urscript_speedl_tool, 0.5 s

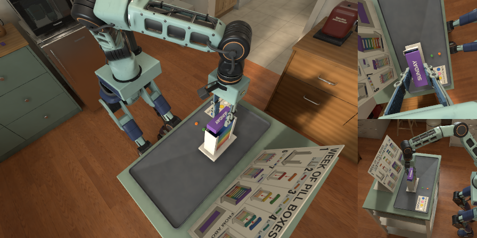R 103 523 366, 0 100 0, -70 0 71, 39. Camera 717, -7 82 57, 100 9 0

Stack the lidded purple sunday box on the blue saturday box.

speedl(in_tool([0.002, -0.007, 0.043, 0.00, 0.00, 0.00]), a=5)
rq_move(204)
